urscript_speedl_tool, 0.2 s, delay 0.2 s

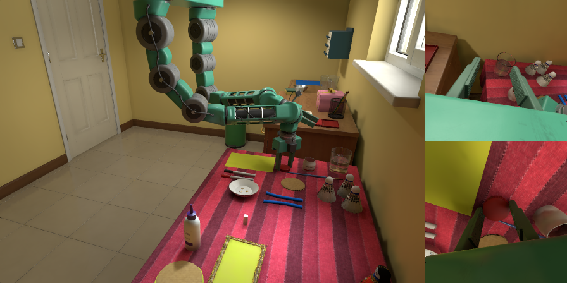R 307 565 1043, 0 100 0, 93 0 37, 51. L 453 396 1146, 81 34 -48, -52 0 -86, 62. Base. Camera 573, 0 39 92, 100 0 0

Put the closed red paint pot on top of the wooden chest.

speedl(in_tool([-0.034, -0.050, -0.158, 0.00, 0.00, 0.00]), a=5) # right
rq_move(152) # right
speedl(in_tool([-0.064, 0.069, 0.019, 0.00, 0.00, 0.00]), a=5) # left
rq_move(104) # left
set_base([0.000, 0.000, 0.00])
